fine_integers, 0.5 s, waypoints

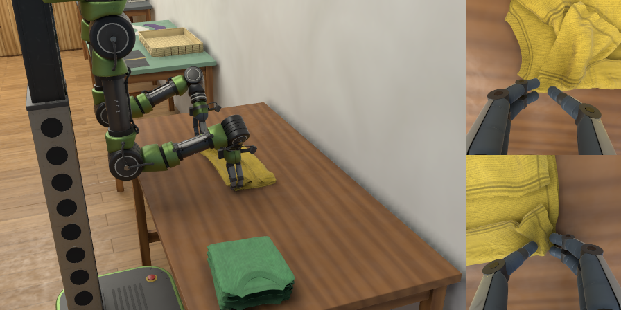R 429 -174 19, 5 0 -100, -4 -100 0, 18, tips 0 -18 145, 12 18 146, -12 16 147. L 407 157 51, 0 0 -100, 0 -100 0, 12, tips 0 15 146, 12 -14 147, -12 -14 146. Base. Camera -49 -1675 876, 27 86 -43, 95 -31 -3
42904,-17373,1927,-31398,574,-852,1778,0,-1784,14494,1151,1778,14621,-1151,1631,14666,40694,15652,5069,31391,-66,11,1229,0,1527,14556,1151,-1399,14651,-1151,-1425,14644,0,0,0

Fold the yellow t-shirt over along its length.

42921,-16600,1554,-31398,566,-791,418,0,-1063,14540,1152,1060,14683,-1151,716,14676,40696,15653,5077,31389,-66,8,1283,0,1555,14565,1152,-1420,14649,-1151,-1462,14657,9,18,5
